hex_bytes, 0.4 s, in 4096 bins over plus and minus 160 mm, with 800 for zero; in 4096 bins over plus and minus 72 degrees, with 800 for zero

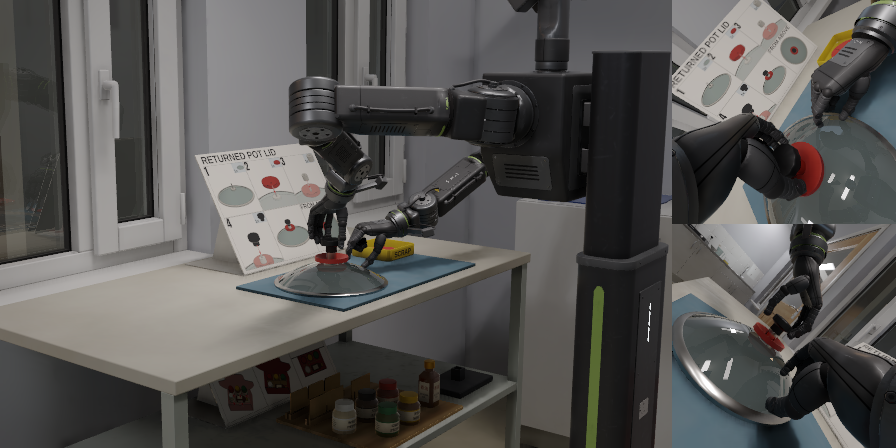R 48 450 2047, -48 85 -22, -77 -53 -35, 20, tips 13 17 105, 13 62 105, 5 36 62, -8 34 55, -18 32 50. L -4 393 1970, 2 100 -3, 50 -4 -87, 48, tips 13 -9 105, 17 -69 106, 3 -70 106, -10 -70 102, -23 -72 92. Base. Camera 494, 0 18 98, 100 0 0

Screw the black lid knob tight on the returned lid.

800800800800800800BD47F380780580080080080080080080080080080080080083D7F08117E182642D669800800800800800800800800800800800800800800800800800800
